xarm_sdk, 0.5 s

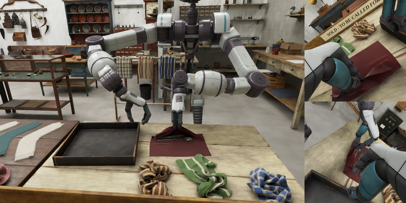R 624 -297 925, -1 0 -100, -9 100 0, 40, tips 21 28 153, 30 88 154, 6 89 154. L 585 -93 884, 1 0 -100, -100 -9 -1, 0, tips 21 -48 154, 30 -63 155, 6 -60 155. Base. Camera 1575 -107 1402, -93 -11 -36, -11 99 -2
right.set_servo_cartesian([624.3, -296.5, 925.4, -180.0, -0.4, -174.9])
right.set_gripper_position(287)
right.move_thumb(21.2, 27.7, 153.0)
right.move_index(29.7, 88.0, 154.2)
right.move_middle(5.5, 88.5, 154.2)
left.set_servo_cartesian([585.4, -93.2, 883.9, -179.5, 0.1, -84.9])
left.set_gripper_position(0)
left.move_thumb(20.7, -48.2, 153.9)
left.move_index(30.1, -63.1, 155.1)
left.move_middle(6.1, -60.5, 155.1)
base.move(0.0, 0.0, 0.0)

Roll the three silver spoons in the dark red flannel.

right.set_servo_cartesian([624.3, -296.6, 925.3, -180.0, -0.4, -174.9])
right.set_gripper_position(290)
right.move_thumb(21.1, 27.9, 153.0)
right.move_index(29.7, 87.7, 154.1)
right.move_middle(5.5, 88.6, 154.1)
left.set_servo_cartesian([574.7, -93.9, 889.1, -179.7, 0.3, -84.8])
left.move_thumb(22.9, -62.6, 149.4)
left.move_index(29.1, -52.2, 151.4)
left.move_middle(6.5, -56.0, 152.9)
base.move(-0.1, -0.2, 0.0)
